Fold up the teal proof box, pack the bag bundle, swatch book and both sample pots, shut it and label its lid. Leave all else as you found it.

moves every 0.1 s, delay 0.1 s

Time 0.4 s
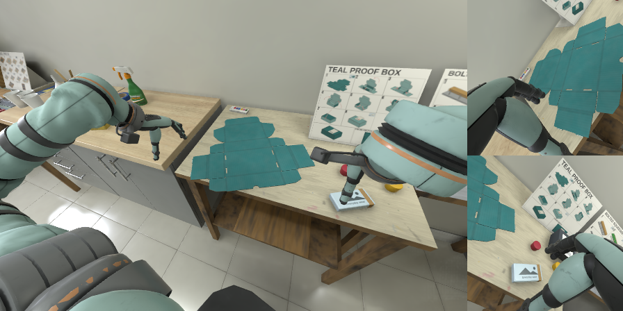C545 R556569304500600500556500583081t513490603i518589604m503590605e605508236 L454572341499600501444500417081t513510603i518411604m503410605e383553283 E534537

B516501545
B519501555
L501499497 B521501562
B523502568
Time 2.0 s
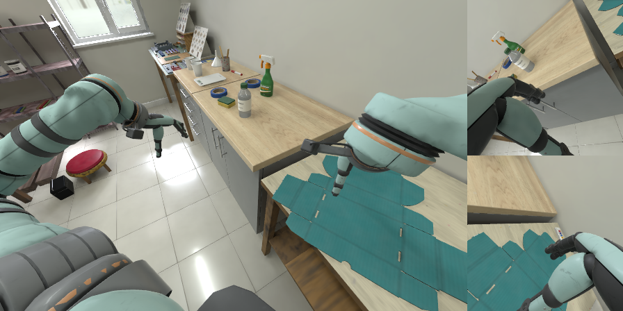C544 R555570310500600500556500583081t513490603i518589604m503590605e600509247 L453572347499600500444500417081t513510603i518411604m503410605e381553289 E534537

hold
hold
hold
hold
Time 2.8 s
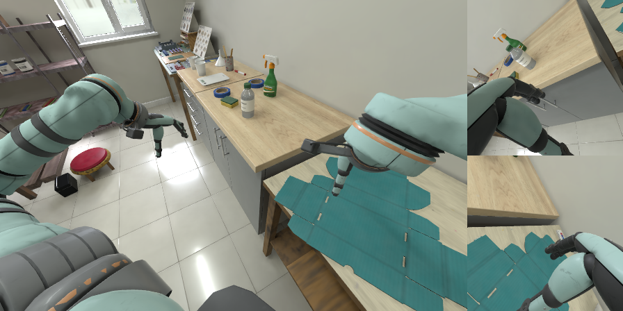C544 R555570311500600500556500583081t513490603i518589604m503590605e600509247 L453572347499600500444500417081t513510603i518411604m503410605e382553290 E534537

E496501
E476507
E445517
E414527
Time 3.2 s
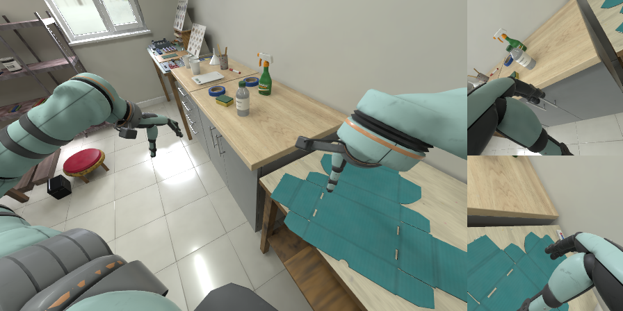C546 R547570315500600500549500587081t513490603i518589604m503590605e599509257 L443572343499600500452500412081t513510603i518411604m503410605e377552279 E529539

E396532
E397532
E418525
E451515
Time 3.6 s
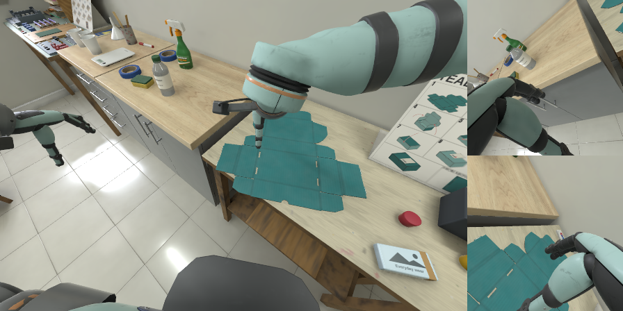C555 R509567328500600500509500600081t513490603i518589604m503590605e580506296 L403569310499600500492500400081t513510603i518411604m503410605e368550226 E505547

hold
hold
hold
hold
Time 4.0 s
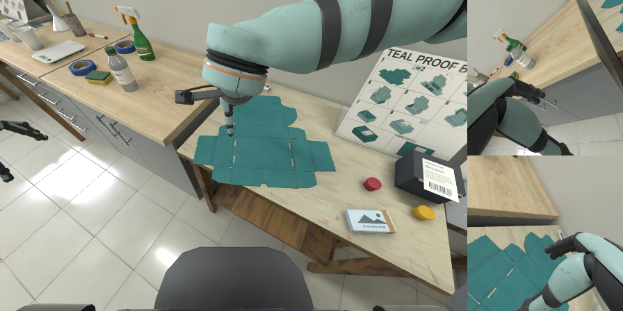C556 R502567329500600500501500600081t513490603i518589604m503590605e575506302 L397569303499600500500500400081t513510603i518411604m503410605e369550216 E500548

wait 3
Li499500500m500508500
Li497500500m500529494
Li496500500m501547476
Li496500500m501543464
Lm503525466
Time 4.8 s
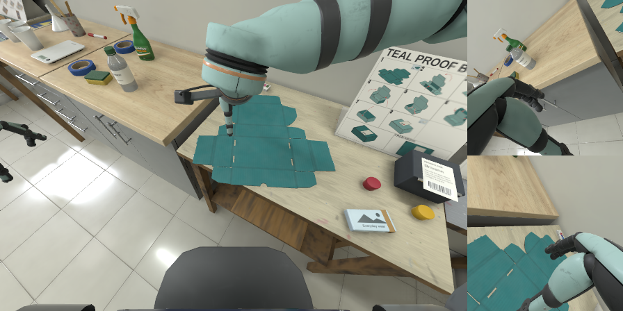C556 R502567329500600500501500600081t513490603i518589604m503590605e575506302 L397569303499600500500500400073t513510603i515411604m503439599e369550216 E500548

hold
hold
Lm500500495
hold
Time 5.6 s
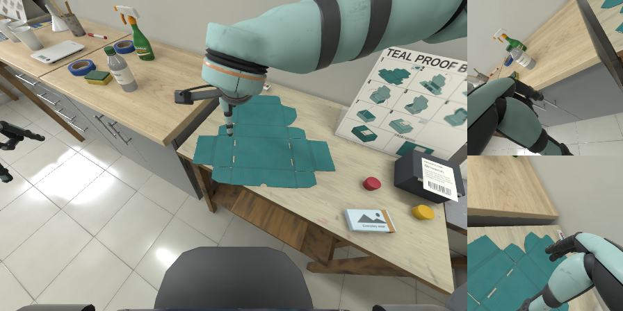C556 R502567329500600500501500600078t513490603i516589604m503571603e575506302 L397569303499600500500500400060t513511603i513412604m505463562e369550216 E500548

Rm502475466
hold
hold
Rm500500495
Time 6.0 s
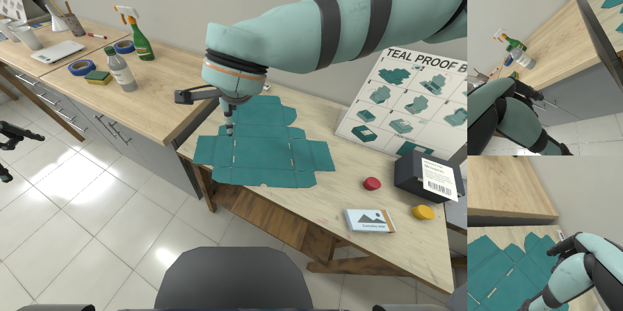C556 R502567329500600500501500600060t513490603i513588604m505537566e575506302 L397569303499600500500500400060t513511603i513412604m505463562e369550216 E500548

hold
L501499500
L501501503501501498500e499505504
L502503507501503496500e500512508
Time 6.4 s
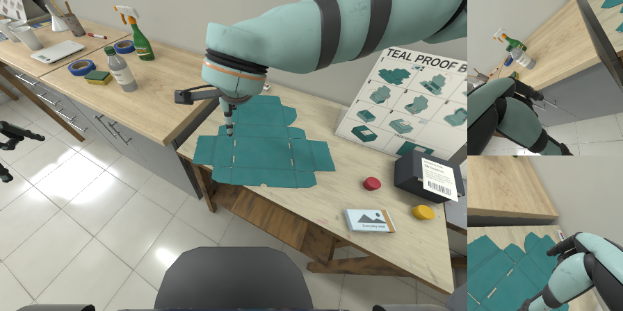C556 R502567329500600500501500600060t513489603i513588604m505537562e575506302 L397569303499600500499500400060t513511603i513412604m505463562e369550216 E500548

L504505511502504494500e500516512
L506507515503505492500e500521513
L509509519503507491500e501524520
L514510525503509490500e502528527
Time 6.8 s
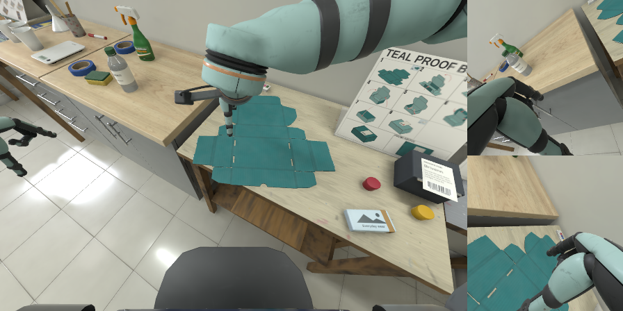C556 R502567329500600500501500600060t513489603i513588604m505537562e575506302 L399572309510599502493503400060t513511603i513412604m505463562e369559223 E500548

L521510530504512490500e504529532
L528510534505514490500e507530540
L536509537506516490500e510527545
L545507540506518491500e513523550
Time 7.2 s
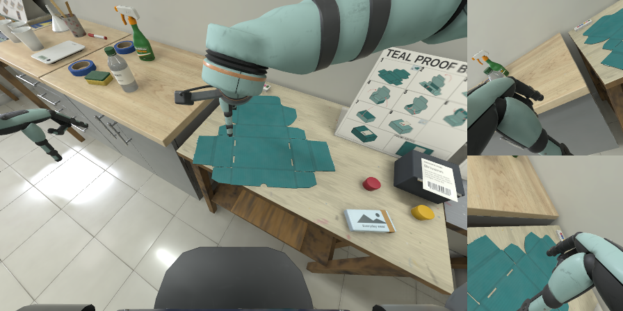C556 R502567329500600500501500600060t513489603i513588604m505537562e575506302 L410578324526597504475510404060t513511603i513412604m505463562e372571240 E500548

L553503541507519493500e516516555
L560499539508521495500e520511558
L564495536508522498500e523504559
L566491532508521500500e526496558
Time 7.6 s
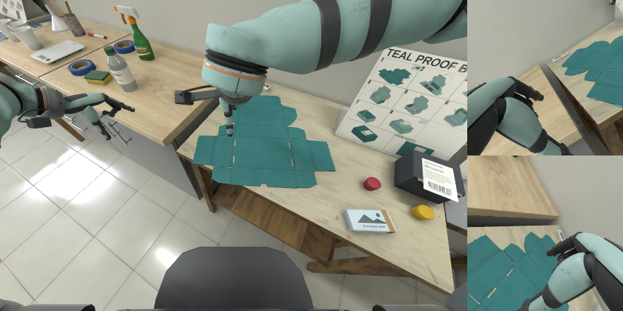C556 R502567329500600500501500600060t513489603i513588604m505537562e575505302 L434579341535594502448521417060t513511603i513412604m505463562e380574265 E500548

L566489526508520502500e527489553
L563488520509519504500e527484548
L557488516509517505500e526481542
L549489512508515506500e525479536
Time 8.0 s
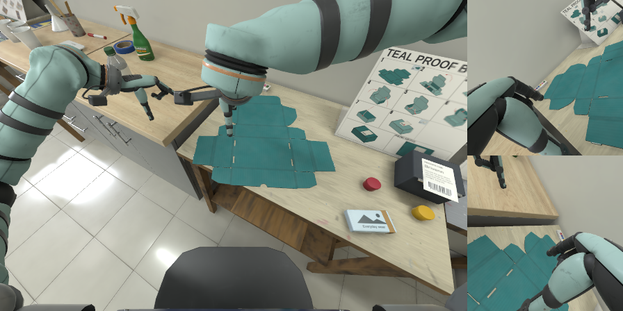C556 R502567329500600500501500600060t513489603i513588604m505537562e575505301 L458576352532595502427526437060t513511603i513412604m505463562e389569282 E500548

L542489508508513507500e523479529
L534490506507510506500e519481522
L525492504506507505500e515485516
L516494502504505503500e510490510
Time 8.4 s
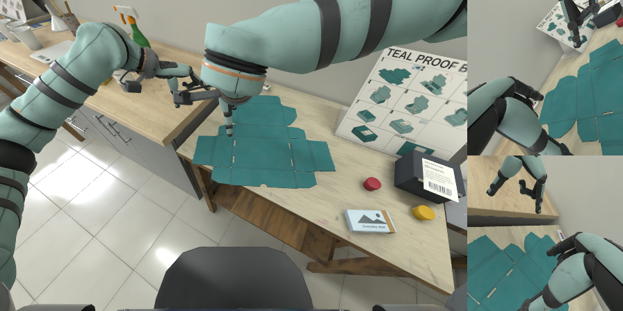C556 R501567328500600500501500600060t513489603i513588604m505537562e574505301 L477572357522597507413523457060t513511603i513412604m505463562e400558296 E500548

L508496500
L503498499501501501500
hold
hold
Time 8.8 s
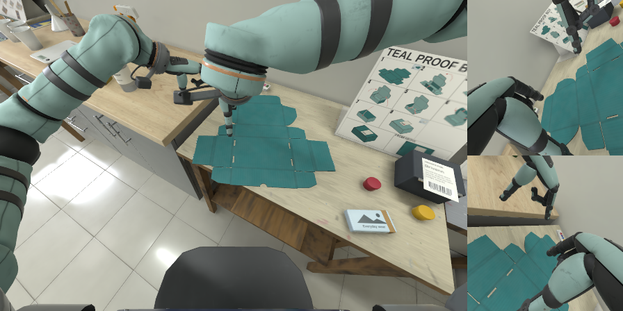C556 R502567328500600500501500600060t513489603i513588604m505537562e574505301 L480572357520598509411522461060t513511603i513412604m505463562e401557297 E500548

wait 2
L501497498
hold
L501497498
hold
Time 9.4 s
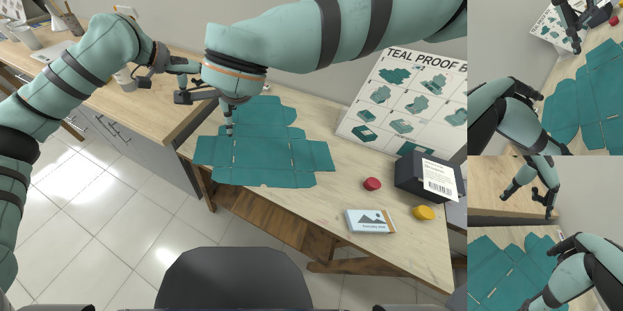C556 R502567328500600500501500600060t513489603i513588604m505537562e574505301 L480571357520598509411522461060t513511603i513412604m505463562e401556297 E500548

hold
hold
hold
R500501497498501502500
R499503494494502504500
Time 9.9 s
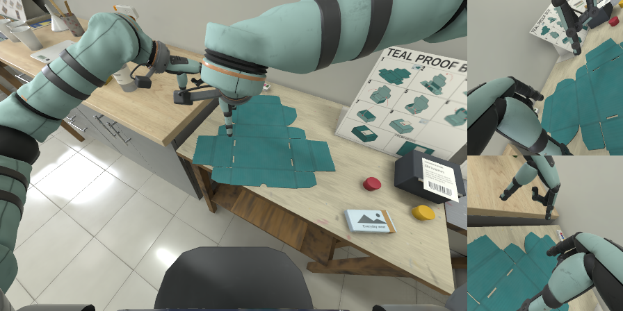C556 R501567328499600499501501600060t513489603i513588604m505537562e575506302 L481571357520598509411522461060t513511603i513412604m505463562e401556297 E500548

R497505492491503506500e504507503
R496507489487505509500e506509503 L501499499
R494507486484506512500e508513504
R491506483480508515500e511517505
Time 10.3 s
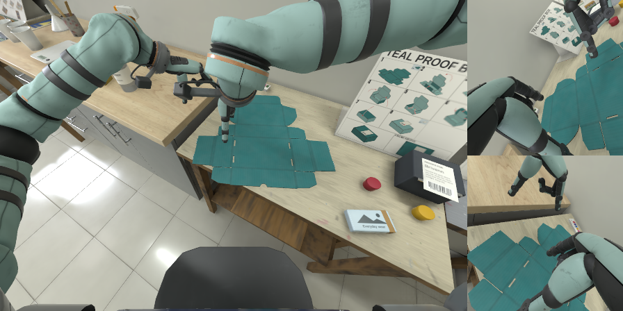C556 R499570323485597481507520598060t513489603i513588604m505537562e577510303 L481571357520598509411522461060t513511603i513412604m505463562e401556297 E500548

R489503481476510517500e512519505
R487500479473512519500e513522505
R484494480469515522500e515526505
R483487482465518525500e518527503
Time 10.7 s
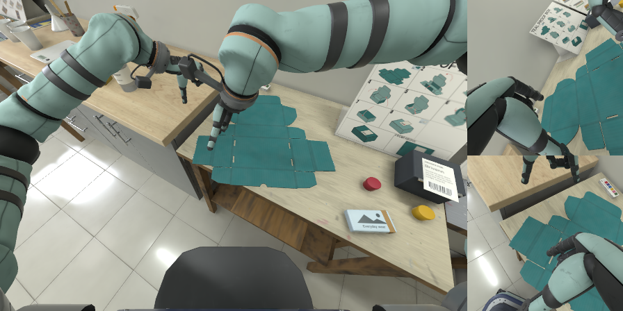C556 R491570314453574451512560579060t513489603i513588604m505537562e583519305 L481571357520598509411522461060t513511603i513412604m505463562e401556297 E500548

R484479487462521526500e518529502
R485469495459523527500e520530500
R489462505456525529500e521533498
R496455518453528530500e523535495
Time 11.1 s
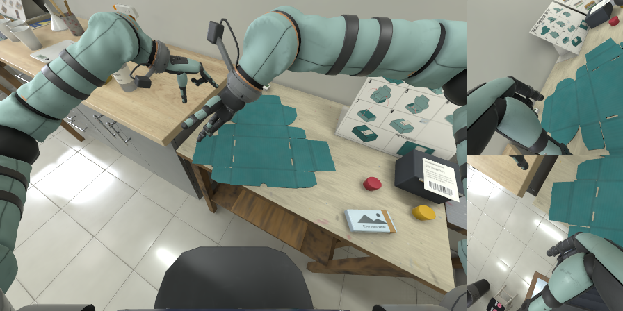C556 R484558311419522445502594535060t513489603i513588604m505537562e589527305 L481571357520598509411522461060t513511603i513412604m505463562e401556297 E500548

R505452533450530529500e523536493
R517454548446531530500e523537491
R531460561444532531500e523537488
R546470572442531531500e523536485
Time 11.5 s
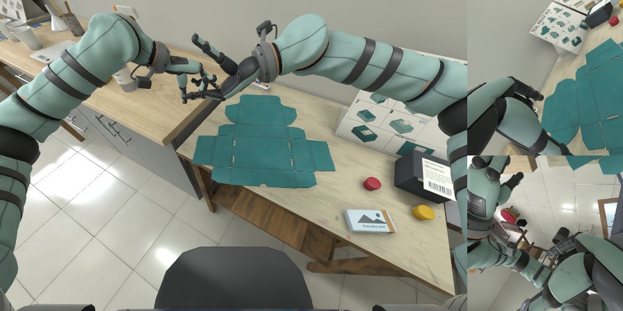C556 R489534334413452508453580463060t513489603i513588604m505537562e602544300 L481571357520598509411522461060t513511603i513412604m505463562e401556297 E500548

R561484578440530532500e522535482
R574501578439530532500e522534479
R584517573440529533500e521532477
R583526561445528532500e517528479
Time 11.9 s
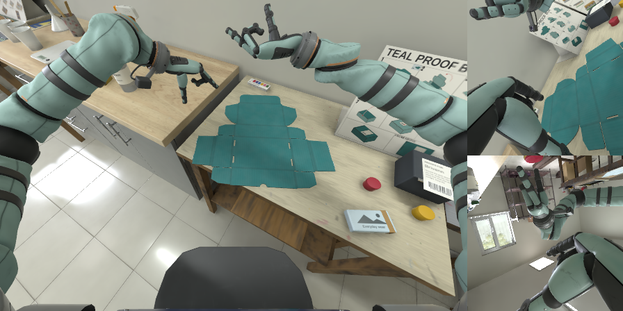C556 R522534370457464583411502455060t513489603i513588604m505537562e612557291 L480571357520598509411522461060t513511603i513412604m505463562e401557297 E500548

R565523543455527523500
R540517524464524512500e504511493
R524516508468519504500e501506497
R517520496468514500500e500505498
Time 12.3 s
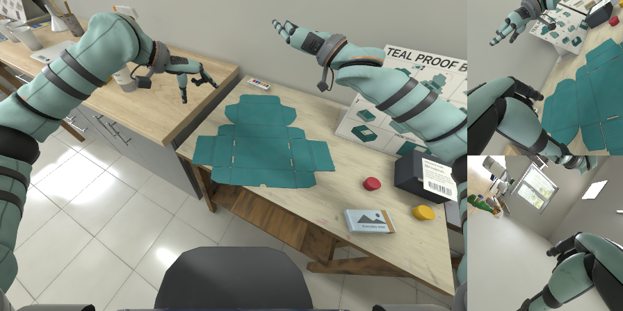C556 R544545383494514599406466499060t513489603i513588604m505537562e615561286 L480571357520598509411522461060t513511603i513412604m505463562e401556297 E500548

R519525489467510499500e502504497
R529531485464508503500e506502493
R537533482462508508500e511499488
R538530479463507510500e512498487
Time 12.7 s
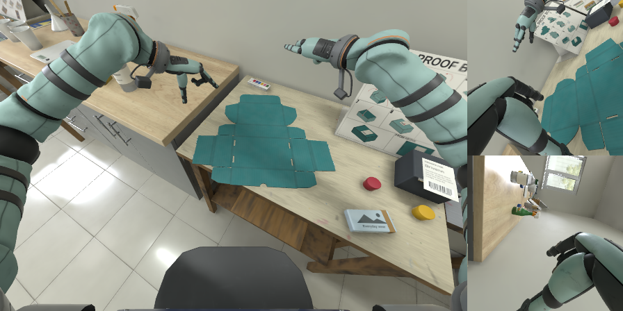C556 R556561377503563578410469529060t513489603i513588604m505537562e619562282 L480571357520598509411522461060t513511603i513412604m505463562e401556297 E500548

R533525475467505510500e511498487
R527518472470503510500e510498487
R522511471474501509500e508497490
R517506473477500508500e507497491
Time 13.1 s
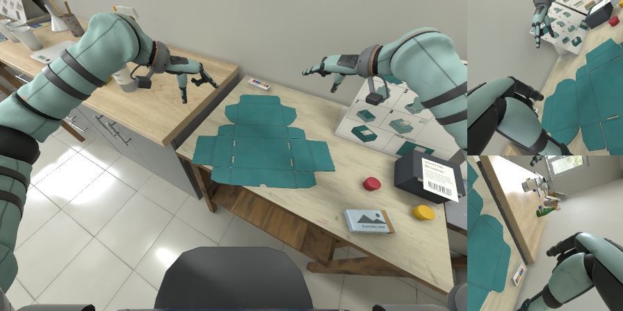C556 R568571364494590543416472546060t513489603i513588604m505537562e624561276 L480571357520598509411522461060t513511603i513412604m505463562e401556297 E500548

R513503475480500507500e505497493
R511500478484499506500e504497494
R509498481487498505500e503498496
R507497484490499504500e502498498
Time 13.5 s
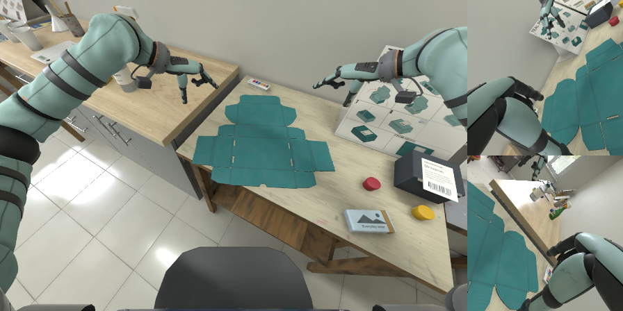C556 R573572354484597519417477551060t513489603i513588604m505537562e626560272 L480571357520598509411522461060t513511603i513412604m505463562e401557298 E500548

R504497489493499503500
R502498493496499502500
hold
hold
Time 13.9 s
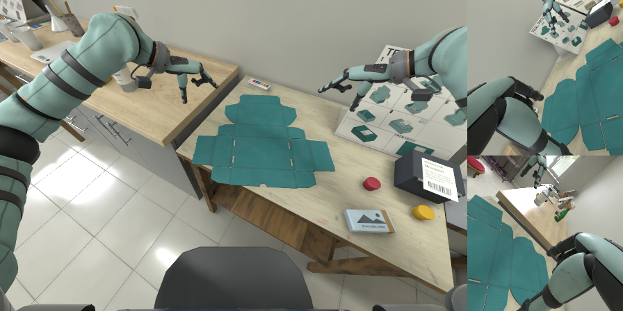C556 R574572350481597512418477552060t513489603i513588604m505537562e627559271 L480571357520598509411522461060t513511603i513412604m505463562e401557298 E500548

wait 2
R499497498
hold
R499497498
hold
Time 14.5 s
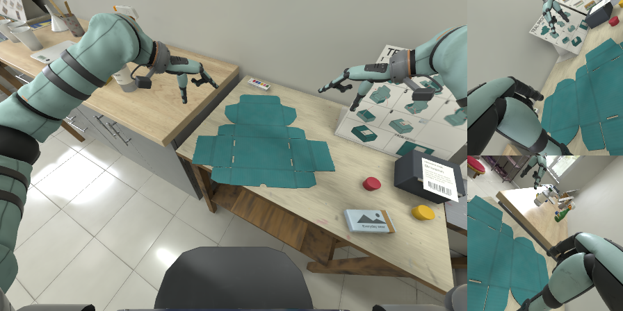C556 R574571350481597512418477552060t513489603i513588604m505537562e627559271 L480571357520598509411522461060t513511603i513412604m505463562e401557297 E500548

hold
R497518504500495500500t500501500i500499500 L502518504500505499500t500499500i500501500
R495537510500490500500t500506501i500494500 L505537509500510499500t500494501i500507500
R494544514500489500500t500509499i500488493 L507544512500510500500t500491499i500512493
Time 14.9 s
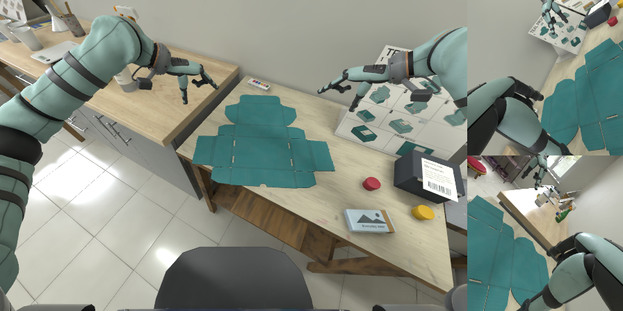C556 R573577352480597511415477547059t513490603i513586605m505537562e624564274 L481577359521597508409523466059t513510603i513414605m505463562e404562299 E500548

R493544515500491499500t500512495i500489491 L507544513501508500500t500488495i500511491
R494543514500495499500t500513488i500489487 L507543514501505500500t500487488i500510487
R494540514501498500500t500511488i500490491 L506541514501503500500t500489488i500510492
R495539514t500511491i500490495 L506539513t500489491i500510495
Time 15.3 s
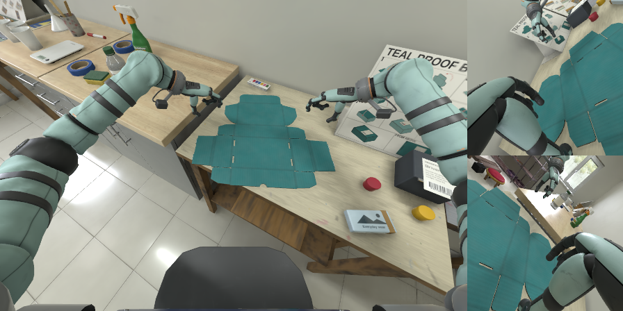C556 R571597358479597508410477537036t513505597i513570595m505537562e616574279 L485597365522597505406523476036t513495597i513429595m505463562e413572300 E500548

R496538513t500511496i501490499 L505538511t500489496i501510498
R497534508t501510499i501495500 L503534507t501490498i501506499
R499527502t501505499i501495500 L500527502t501495499i501505500
R500514499i500496500 L499514499i500504500
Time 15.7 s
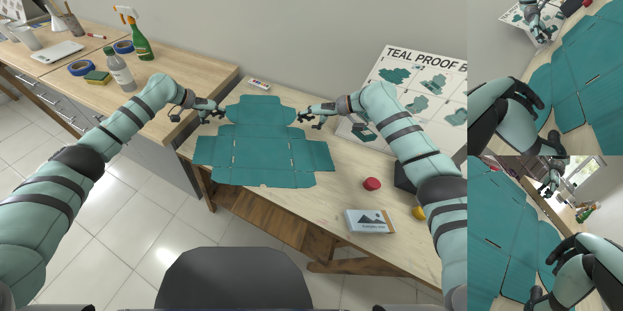C556 R570612363478597508410477537020t513516591i514561592m505537562e611580281 L487612369522597505405523477020t513484591i514439591m505463562e419577300 E500548

R499503498500500499500i500497500 L500503498i500503500
Rt500501500 Lt500499500
Rt500503500 Lt500497500
Rt500501500i501498499 Lt500499500i501502500
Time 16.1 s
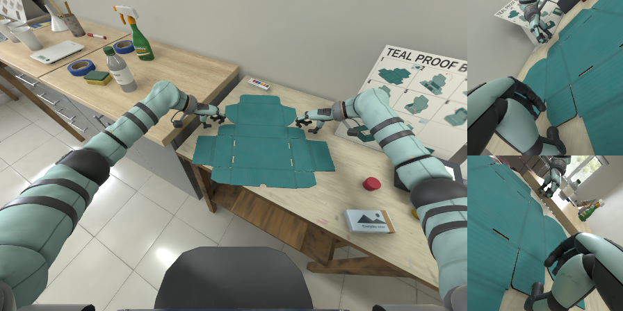C556 R570616363479597508410478537016t514519590i514557592m505537562e610582281 L487616369522597506405523477016t514481590i514443591m505463562e420579299 E500548

Rt500505499i501494498m500500498 Lt500495499i501506498m500500498
Rt500501500i500499500m500499500 L498498499t500499500i500501500m500501500
Rt500504499i500497499m500500499 Lt500498500i499498500m500500501
Rt500500501i499503501m500500501 L499498499m500500501
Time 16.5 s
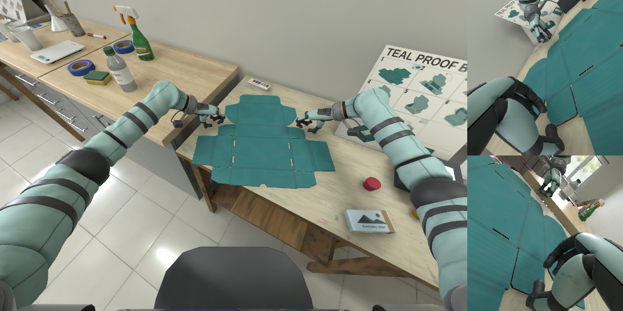C556 R570616363479597508410478537011t514522590i515554591m505536561e610581281 L486616369522597506405523477011t514478590i515446591m505464562e420579299 E500548

hold
hold
R502505499i500501500 L502505498
R504511499 L505511497
